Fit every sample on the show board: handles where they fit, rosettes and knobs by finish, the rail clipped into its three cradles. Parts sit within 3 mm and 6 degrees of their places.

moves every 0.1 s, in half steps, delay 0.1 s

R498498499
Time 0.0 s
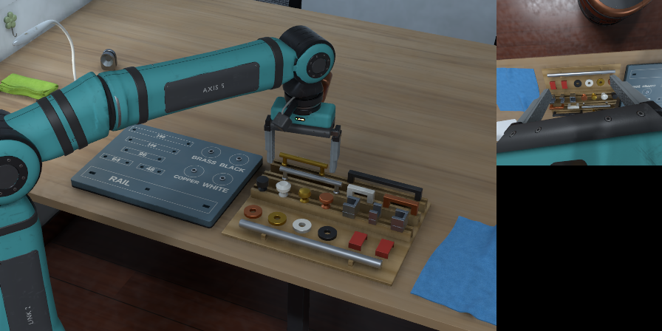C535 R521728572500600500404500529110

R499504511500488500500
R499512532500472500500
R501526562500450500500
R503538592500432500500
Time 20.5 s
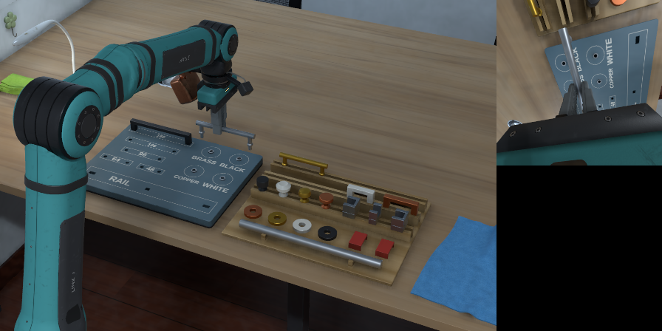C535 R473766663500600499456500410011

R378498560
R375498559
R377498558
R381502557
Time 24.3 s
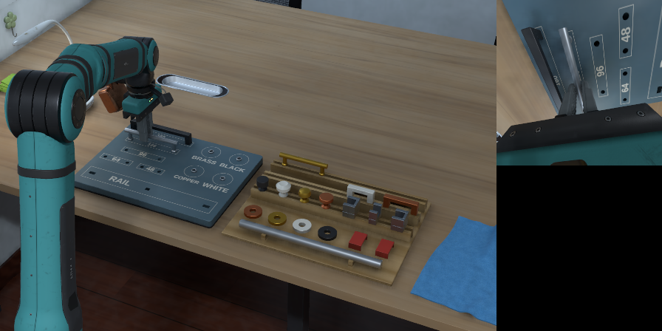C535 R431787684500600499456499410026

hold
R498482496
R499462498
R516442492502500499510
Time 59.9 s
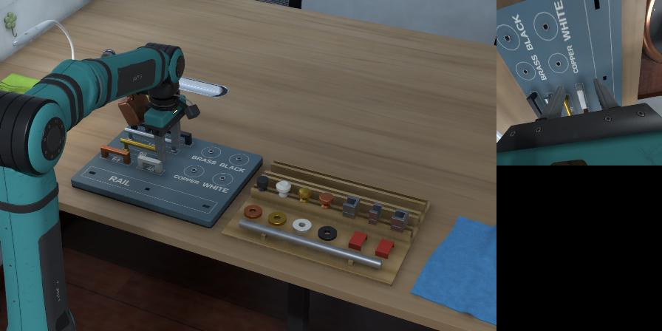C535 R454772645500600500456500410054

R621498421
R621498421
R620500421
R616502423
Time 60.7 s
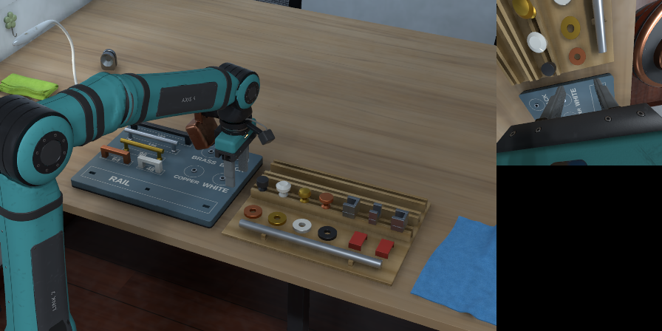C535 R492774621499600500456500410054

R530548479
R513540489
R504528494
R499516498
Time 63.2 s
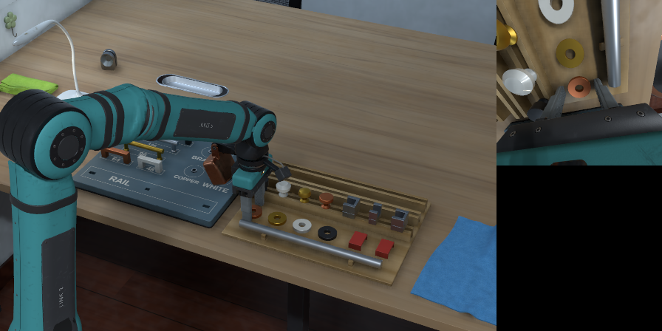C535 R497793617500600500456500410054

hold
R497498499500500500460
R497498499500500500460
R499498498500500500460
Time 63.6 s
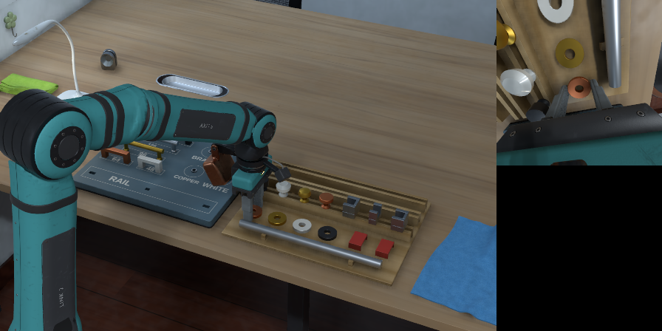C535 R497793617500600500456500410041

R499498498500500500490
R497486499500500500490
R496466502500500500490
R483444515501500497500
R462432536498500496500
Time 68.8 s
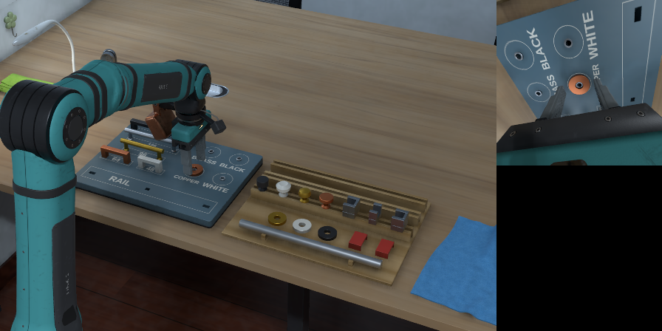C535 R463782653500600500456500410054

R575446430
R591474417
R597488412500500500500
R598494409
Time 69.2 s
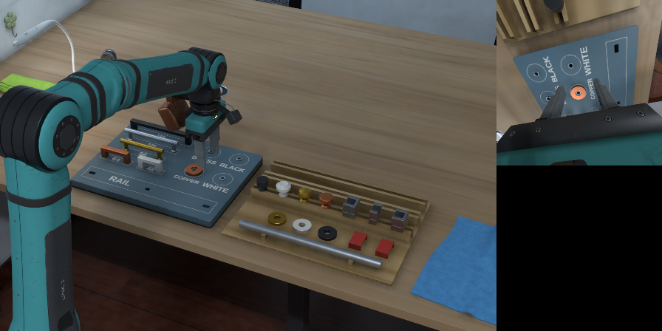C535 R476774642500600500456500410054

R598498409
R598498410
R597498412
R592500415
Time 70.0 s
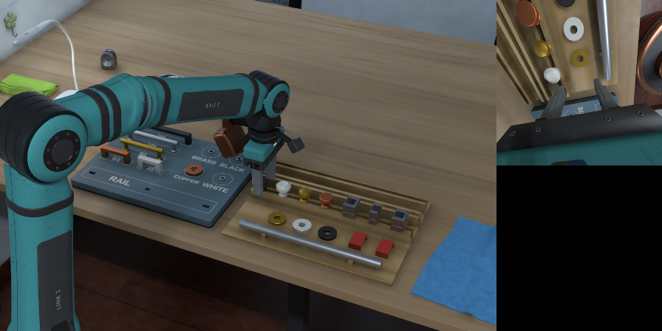C535 R506775615499600500456500410054

R523536475
R512532488
R504524494
hold
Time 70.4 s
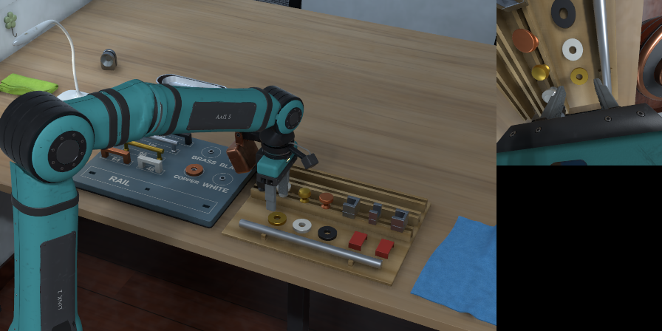C535 R511781611500600500456500410054

hold
R497500499
hold
hold
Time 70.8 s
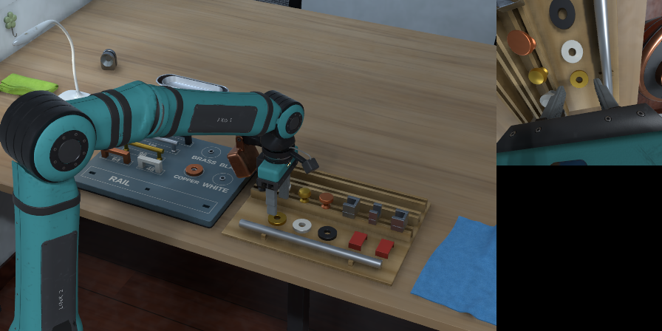C535 R511783611500600500456500410054

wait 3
R497496499
hold
hold
R497512499
R497528499
R497542499
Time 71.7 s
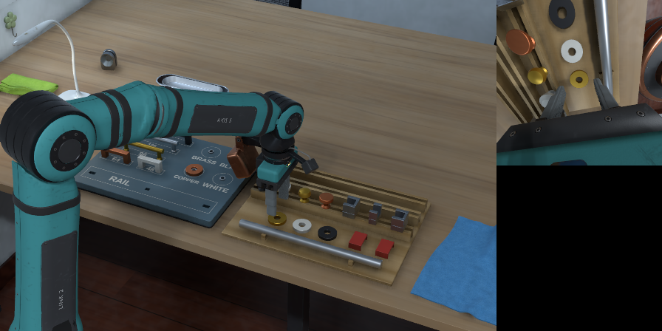C535 R511785611500600500456500410054

R498546501
R497538499
R497528499
R497514499
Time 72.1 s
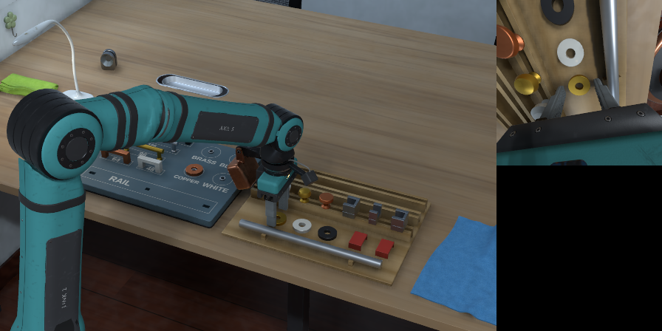C535 R511792611500600500456500410054

R497506499
hold
hold
R499498498500500500460
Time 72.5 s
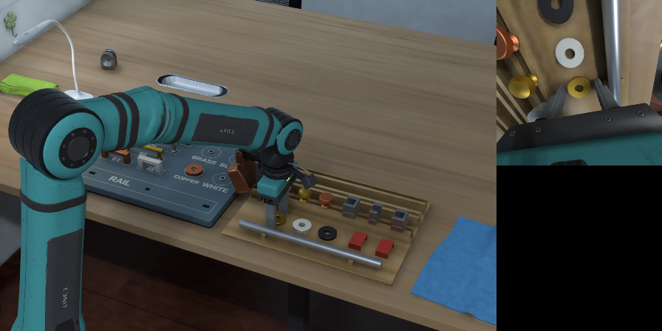C535 R511793611500600500456500410054

R499498498500500500460
R499498498500500500460
R497498499500500500490
R497486499500500500490
R497464499500500500490
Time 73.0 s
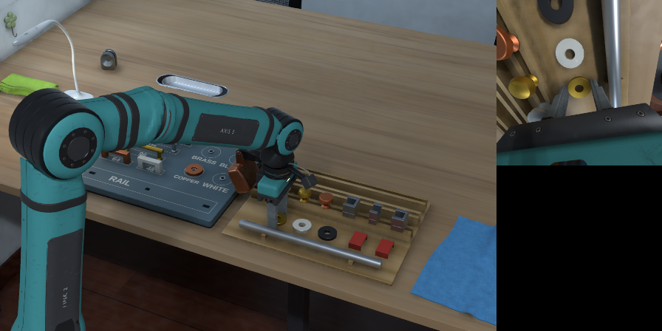C535 R511793611500600500456500410041

R496432502
R493398508
R479392530499500498500
R459410562498500496500
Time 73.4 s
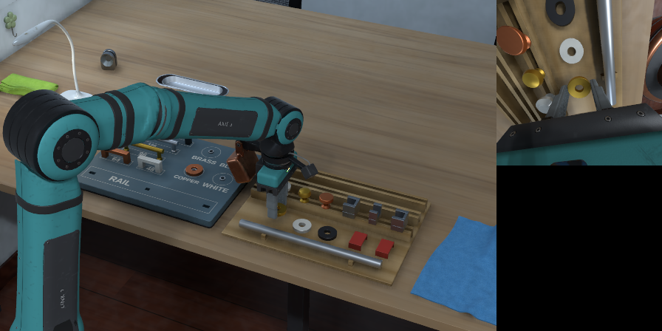C535 R510782612500600500456500410041

R440444592497500495500
R429470609496500493500
R425486615496500493500
R424494618498500492500
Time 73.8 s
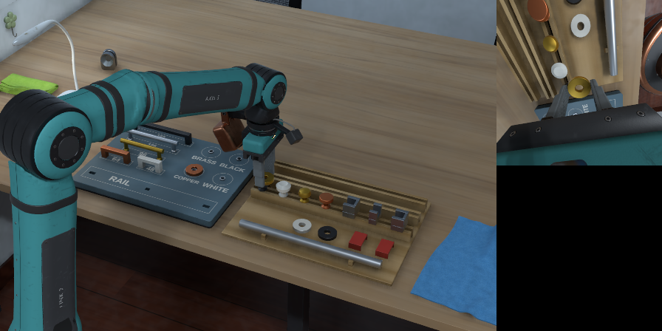C535 R499772629504600497456499410041

R424498618497498490500
R424498618497498490500
R424498618496500491500
R424498619496500493500
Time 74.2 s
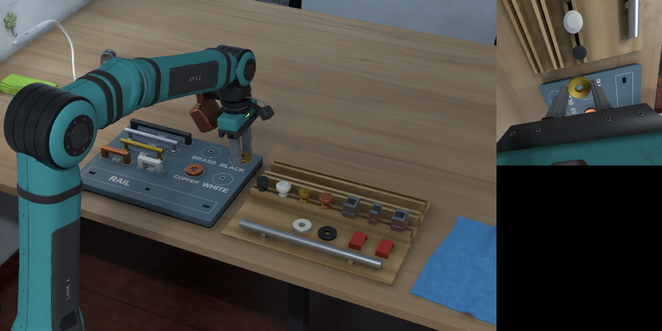C535 R489772646509599495456500410041

R425502616496500493500
R429508610499500494500
R438522592499500494500
R452542570
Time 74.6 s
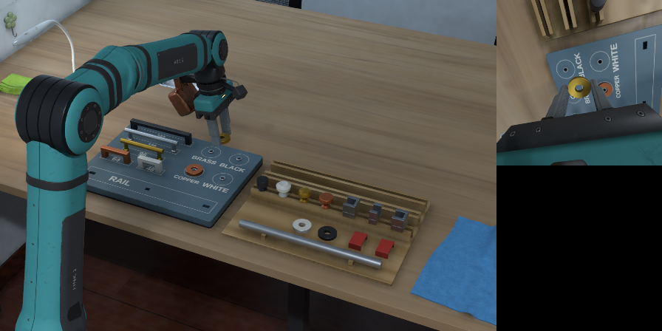C535 R475774668514599493456500410041

R469554546
R485558523
R493548508
R498536501
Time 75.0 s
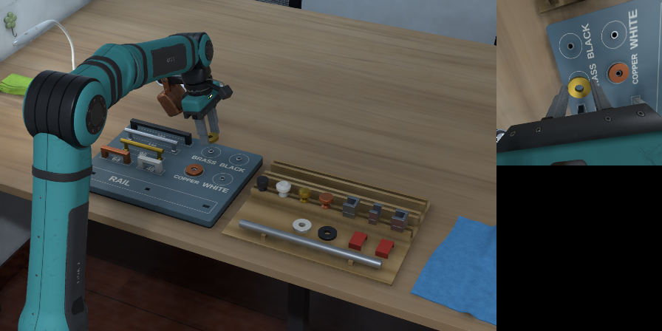C535 R472782674514599493456500410041

R499522498
hold
hold
hold
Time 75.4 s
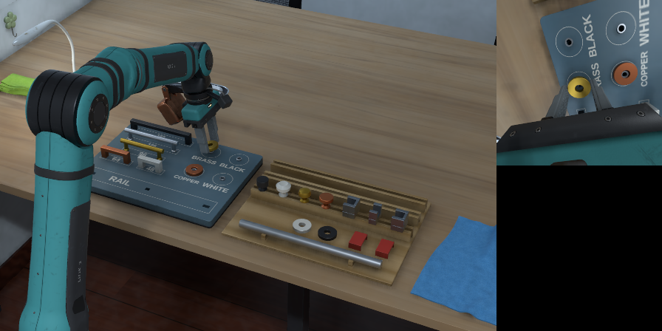C535 R471786674514599493456500410041

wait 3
R502498499
hold
hold
R499496498
R499496498
hold
hold
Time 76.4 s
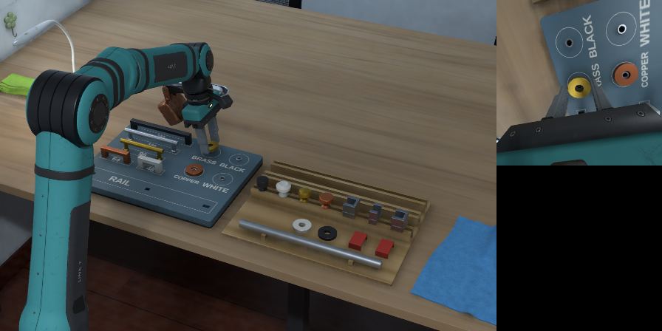C535 R472786674514599493456500410041

R499504498
R499510498
R499514498
R499510498
R503506496
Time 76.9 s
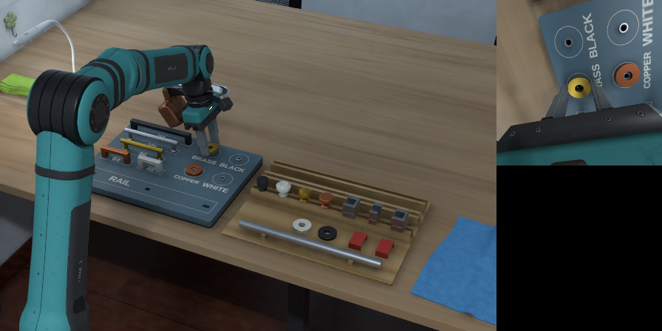C535 R472788674514599493456500410041

R505502496501500502500
R505502497506500513500
R504502498511500522500
R502504499511500523500
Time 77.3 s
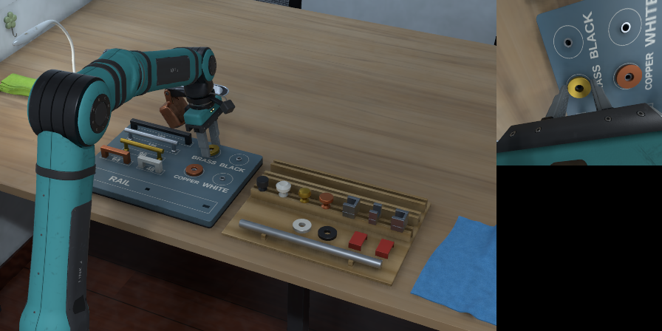C535 R472789674508600496456500410041

R499504498509500518500
R497502499505500511500
hold
hold
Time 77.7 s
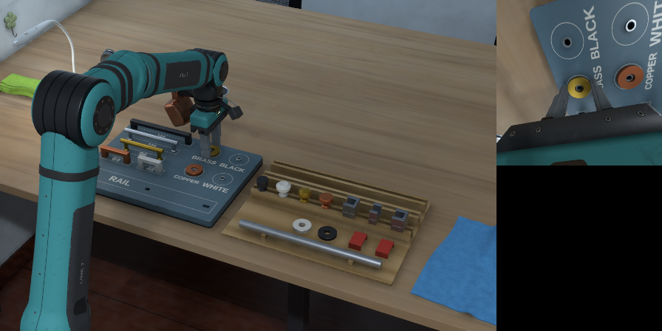C535 R472789674500600500456500410041

hold
R499500498500500500513
hold
hold
hold
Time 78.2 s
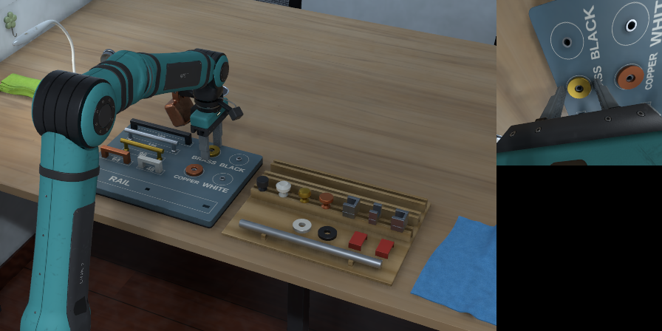C535 R472790674500600500456500410054

R499494498
R499476498
R502452495
R515428477
R534420450
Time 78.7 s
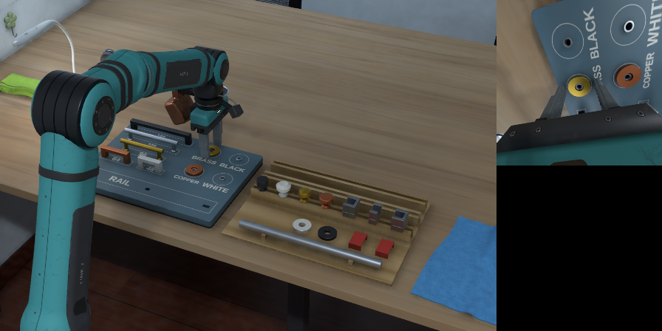C535 R472785673500600500456500410054

R555436422
R571460403
R581482392
R583494386
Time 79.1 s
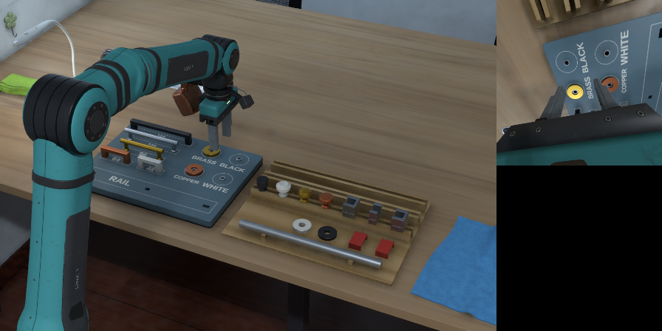C535 R482776661500600500456500410054

R584496385
R583498384
R584498385
R584498385
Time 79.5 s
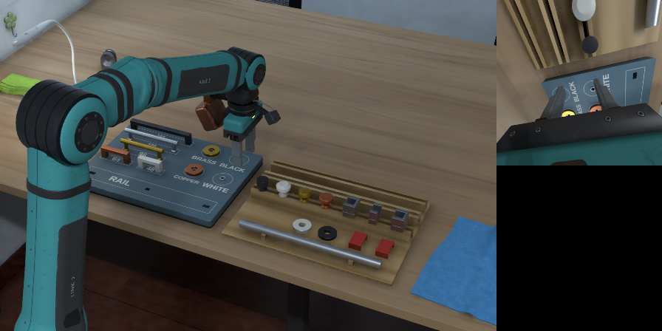C535 R496776642499600500456500410054

R583498386
R583498386
R580498390
R574500397
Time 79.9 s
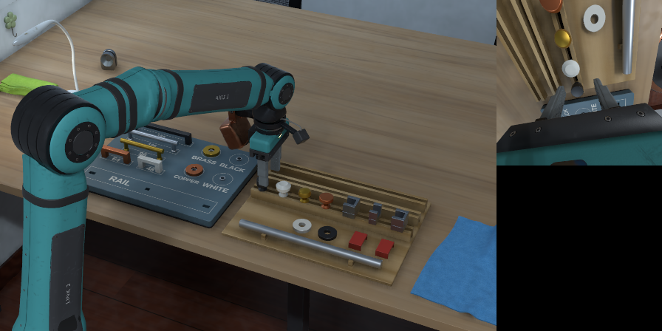C535 R510776623500600501456500410054

R564506408
R555514422
R543522441
R529530459
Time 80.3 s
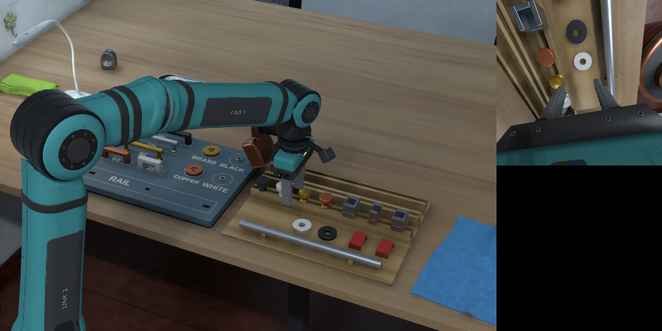C535 R521777608500600500456500410054

R515530477
R505524488
R500512496
R499504498
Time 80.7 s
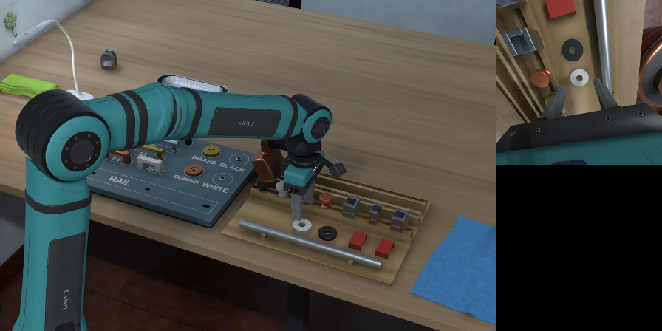C535 R524782604500600500456500410054

hold
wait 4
R496498500
hold
hold
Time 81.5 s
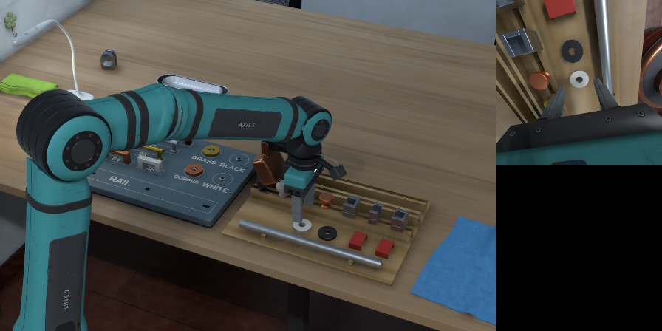C535 R524783604500600500456500410054

hold
hold
R499512498
R499526498
R497542499
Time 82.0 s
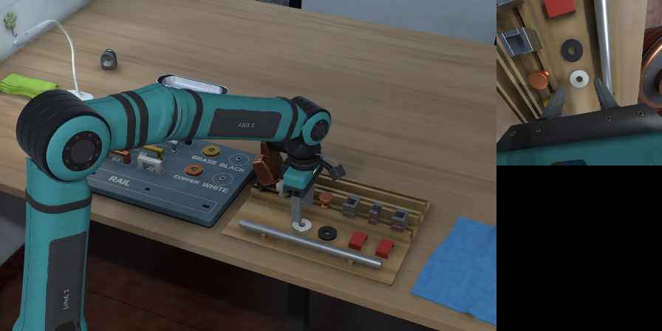C535 R524784604500600500456500410054

R497546499
R497538499
R497528499
hold
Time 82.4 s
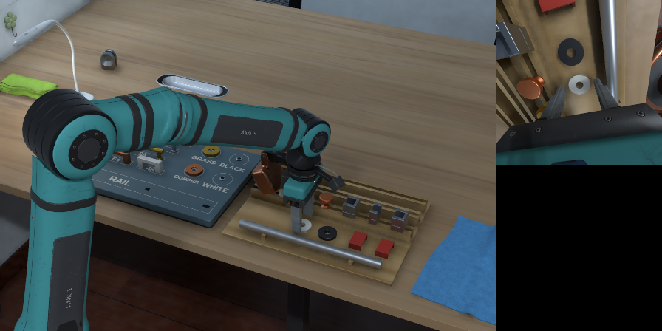C535 R524791604500600500456500410054

R497506499
hold
R499500498500500500460
R499498498500500500460
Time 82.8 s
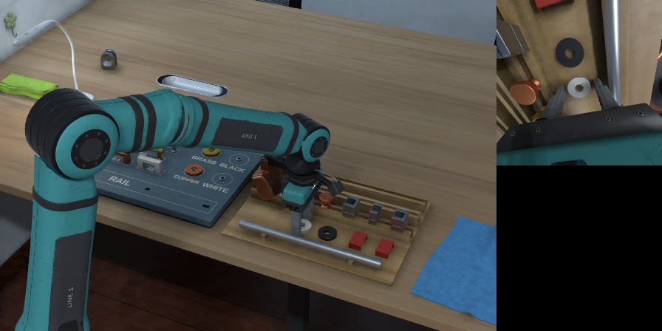C535 R524793604500600500456500410051

R499498498500500500460
hold
R497494499
R497478499
R496456502
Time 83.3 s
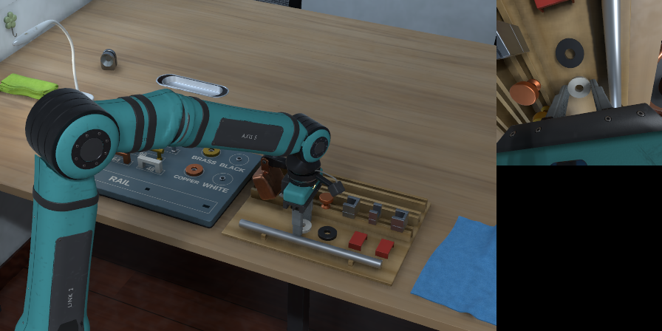C535 R524793604500600500456500410041

R488426508
R475408521
R450418542499500498500
R428442562498500496500
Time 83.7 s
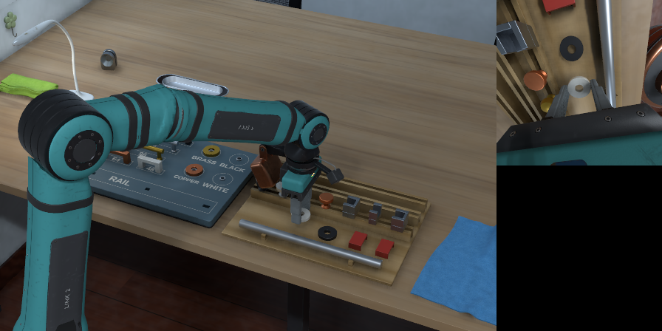C535 R522781606500600500456500410041

R413470578497500495500
R405484584498500492500
R404492585497500490500
R402496586497500490500
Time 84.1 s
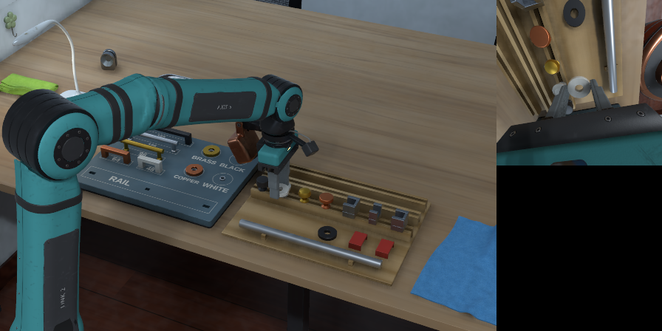C535 R508776619504600498456500410041

R405498587496500491500
R405498584496500491500
R410502580496500493500
R417508572496500493500
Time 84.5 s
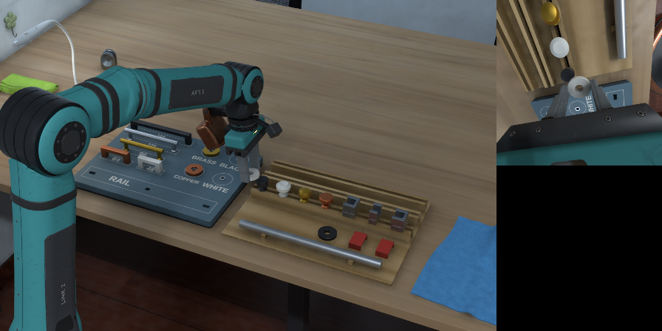C535 R490776635510599495456500410041

R432520560497500495500
R445530547497500495500
R462538532
R476540519
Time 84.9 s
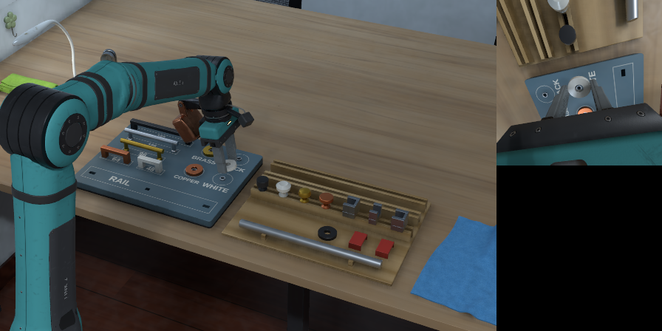C535 R481780644513599493456499410041

R488532508
R495522503
R498512501
hold
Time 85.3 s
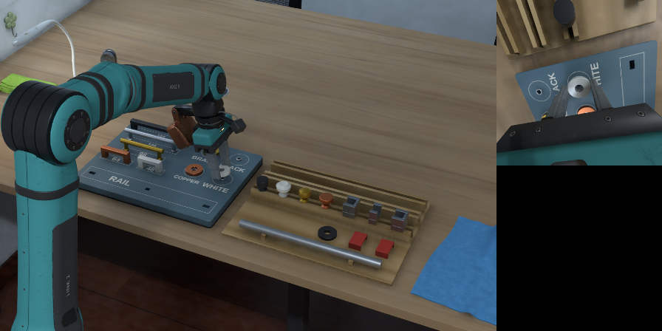C535 R479786646514599493456500410041

hold
hold
hold
R499504498
R499510498
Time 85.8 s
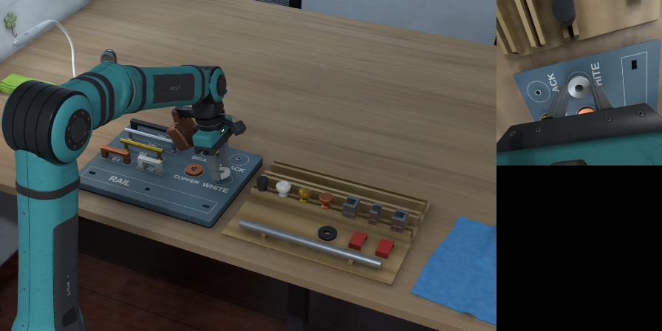C535 R479786646514599493456500410041

R499514498
R499510498
R503506496
R504502496503498501500
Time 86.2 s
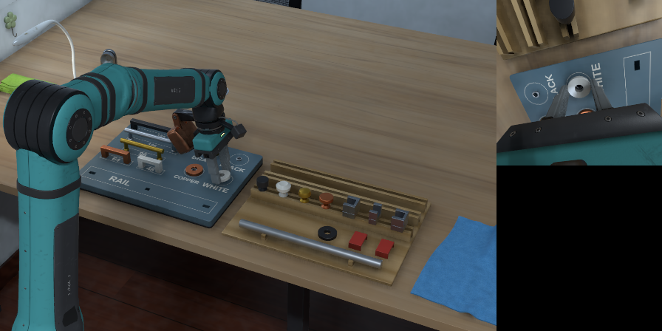C535 R479788646514599493456500410041

R504502496507498510500
R501502497511500519500
R499504498511500523500
R498504501510500520500
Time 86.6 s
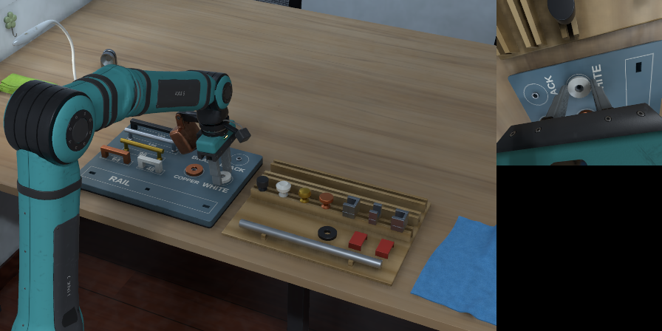C535 R480789645505600498456500410041

hold
hold
hold
hold
R497500499500500500513
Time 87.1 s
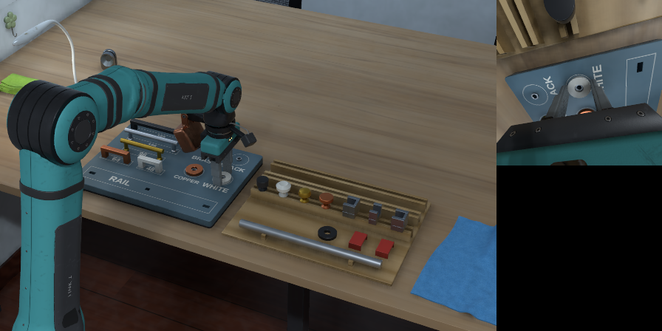C535 R480789645500600500456500410041

hold
hold
R499498498
R499486498
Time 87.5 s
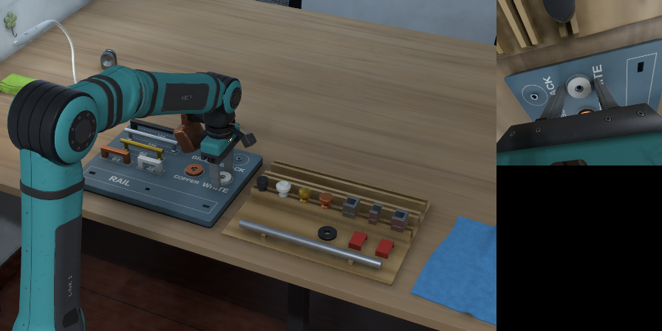C535 R479790645500600500456500410054

R499466498
R512442488
R535426467
R562432445
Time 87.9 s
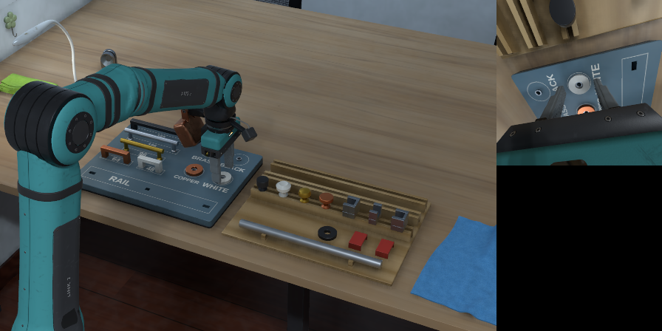C535 R481783644500600500456500410054

R587452427
R599476416
R605490414
R606496411
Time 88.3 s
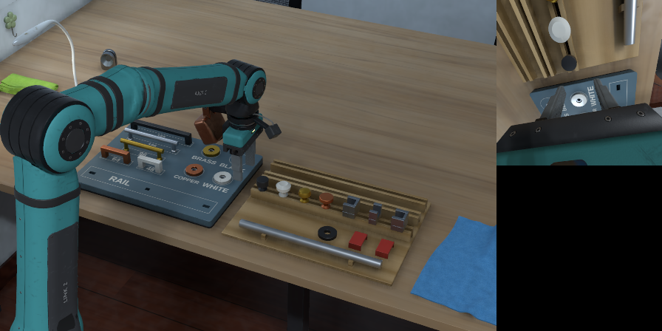C535 R497777631500600500456500410054

R607498408
R607498408
R607498408
R604498412
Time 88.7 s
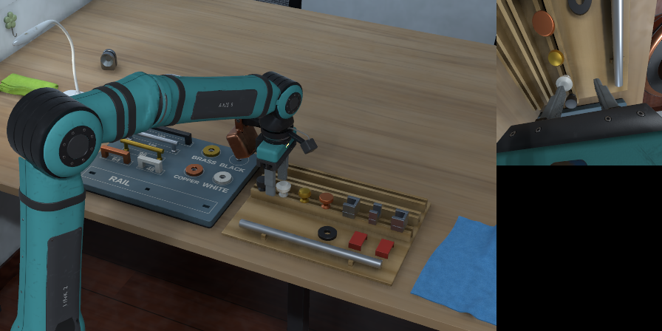C535 R517777614500600501456500410054

R599500416
R590502425
R577506434
R562514445
